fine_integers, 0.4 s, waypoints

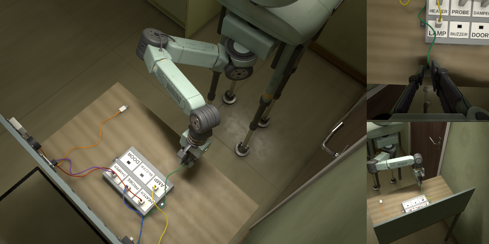R 662 100 114, 24 -1 -97, -4 -100 1, 17. Camera 1004 316 1250, -35 -25 -90, -63 77 3
66167,10047,11438,31075,-566,3812,1693

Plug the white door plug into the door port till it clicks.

69275,570,12209,29413,-789,10261,25
